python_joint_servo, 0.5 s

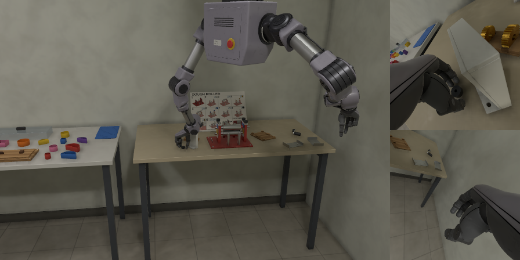R joints -45 62 126 27 -33 25, 321 -386 312, 0 0 -100, 94 34 0, 36, tips 15 21 125, 23 72 126, 5 72 125, -11 40 66, -27 38 59. L joints -33 14 62 -32 -47 136, 38 493 18, 0 0 -100, 24 -97 0, 37, tips 15 -21 124, 23 -73 125, 5 -73 125, -11 -40 66, -27 -38 60. Torso joints 762. Base. Camera -1059 -1083 822, 57 75 -34, 80 -60 0
right.servo_j([-0.784, 1.080, 2.196, 0.466, -0.569, 0.430])
right.gripper.move(0.036)
right.move_thumb(0.015, 0.021, 0.125)
right.move_index(0.023, 0.072, 0.126)
right.move_middle(0.005, 0.072, 0.125)
right.move_ring(-0.011, 0.040, 0.066)
right.move_little(-0.027, 0.038, 0.059)
left.servo_j([-0.570, 0.237, 1.088, -0.555, -0.827, 2.369])
left.gripper.move(0.037)
left.move_thumb(0.015, -0.021, 0.124)
left.move_index(0.023, -0.073, 0.125)
left.move_middle(0.005, -0.073, 0.125)
left.move_ring(-0.011, -0.040, 0.066)
left.move_little(-0.027, -0.038, 0.060)
torso.move(0.762)
base.move(0.000, 0.000, 0.000)

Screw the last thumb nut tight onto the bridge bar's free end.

right.move_ring(-0.012, 0.040, 0.066)
left.servo_j([-0.564, 0.238, 1.070, -0.560, -0.817, 2.375])
left.gripper.move(0.036)
left.move_middle(0.005, -0.072, 0.125)
left.move_ring(-0.011, -0.040, 0.065)
